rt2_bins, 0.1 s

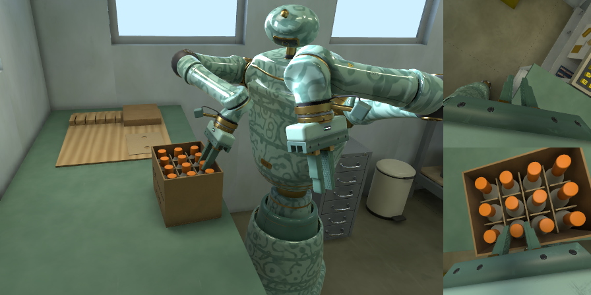R 466 68 143, 44 -10 -89, -24 -97 0, 29. L 457 487 294, -1 35 -94, 100 0 -1, 16. Base. Camera 919 825 617, -51 -75 -43, -84 55 4

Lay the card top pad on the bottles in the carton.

0 128 128 132 128 128 128 163 128 128 128 128 128 128 218 128 128 128
